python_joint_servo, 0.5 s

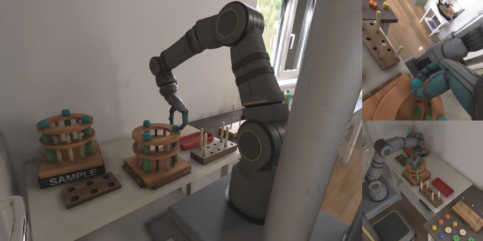R joints 13 21 15 96 -9 89 173, 415 -26 177, 20 4 -98, -96 -21 -20, 27, tips 13 18 105, 20 57 106, 5 58 105. Torso joints 538. Base. Camera -122 392 442, 73 -60 -34, -62 -78 3
arm.servo_j([0.218, 0.369, 0.263, 1.679, -0.165, 1.547, 3.013])
arm.gripper.move(0.027)
arm.move_thumb(0.013, 0.018, 0.105)
arm.move_index(0.020, 0.057, 0.106)
arm.move_middle(0.005, 0.058, 0.105)
torso.move(0.538)
base.move(0.000, 0.000, 0.000)

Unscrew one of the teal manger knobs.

arm.servo_j([0.216, 0.377, 0.261, 1.690, -0.167, 1.525, 3.017])
arm.gripper.move(0.005)
arm.move_thumb(0.014, 0.038, 0.099)
arm.move_index(0.019, 0.045, 0.102)
arm.move_middle(0.005, 0.048, 0.102)
